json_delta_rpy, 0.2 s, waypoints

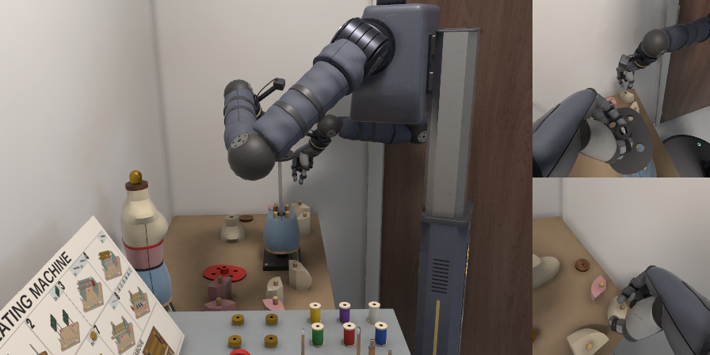R 380 -200 172, 12 17 -98, 77 -64 -2, 11, tips 15 28 124, 15 65 125, 6 44 74, -10 40 66, -22 39 59. L 332 61 340, -39 -19 -90, -42 91 -1, 9, tips 15 -30 124, 16 -63 125, 7 -45 63, -10 -43 56, -22 -42 51. Base. Camera -230 1330 680, 41 -86 -29, -91 -42 -3

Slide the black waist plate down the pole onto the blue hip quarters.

{"right": {"position": {"x": 0.0, "y": -0.1, "z": 0.0}, "grip": 0.11, "thumb": {"thumb_x": 0.1, "thumb_y": -0.1, "thumb_z": 0.0}, "index": {"index_x": -0.1, "index_y": -0.2, "index_z": -0.1}, "middle": {"middle_x": -0.4, "middle_y": 0.1, "middle_z": -0.4}, "ring": {"ring_x": 0.0, "ring_y": 0.1, "ring_z": -0.1}, "little": {"little_x": 0.2, "little_y": 0.0, "little_z": -0.6}}, "left": {"position": {"x": -0.4, "y": -0.2, "z": -23.2}, "rotation": {"roll": 0.0, "pitch": -0.1, "yaw": 0.0}, "grip": 0.00, "thumb": {"thumb_x": 1.2, "thumb_y": -13.6, "thumb_z": -4.0}, "index": {"index_x": 1.3, "index_y": 13.9, "index_z": -4.3}, "middle": {"middle_x": 0.0, "middle_y": -0.1, "middle_z": 0.0}, "ring": {"ring_x": -0.3, "ring_y": 0.6, "ring_z": 0.1}, "little": {"little_x": 0.5, "little_y": 0.3, "little_z": 0.4}}, "base": {"forward": 0.1, "left": 0.0, "turn_left": 0.0}}
